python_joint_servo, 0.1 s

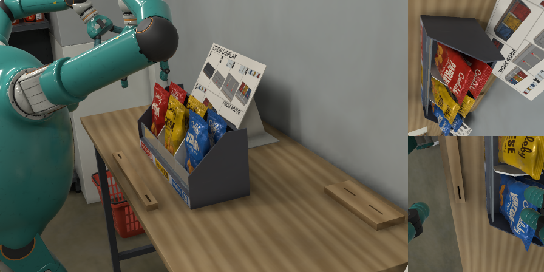R joints 111 84 -60 127 124 -103 90, 305 -223 282, 3 -3 -100, 96 -27 4, 90, tips 0 -54 146, 12 53 147, -12 52 147. L joints 102 89 -67 123 -74 61 56, 445 165 265, 39 -43 -81, 90 1 43, 126, tips 0 87 139, 12 -85 140, -12 -85 140. Torso joints 474. Base. Camera -401 -1499 672, 53 76 -36, 80 -59 -7
right.servo_j([1.933, 1.463, -1.039, 2.224, 2.156, -1.791, 1.572])
right.gripper.move(0.090)
right.move_thumb(0.000, -0.054, 0.146)
right.move_index(0.012, 0.053, 0.147)
right.move_middle(-0.012, 0.052, 0.147)
left.servo_j([1.785, 1.545, -1.174, 2.154, -1.296, 1.063, 0.985])
left.gripper.move(0.126)
left.move_thumb(0.000, 0.087, 0.139)
left.move_index(0.012, -0.085, 0.140)
left.move_middle(-0.012, -0.085, 0.140)
torso.move(0.474)
base.move(0.000, 0.000, 0.000)

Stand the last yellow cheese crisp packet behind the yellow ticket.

finish()
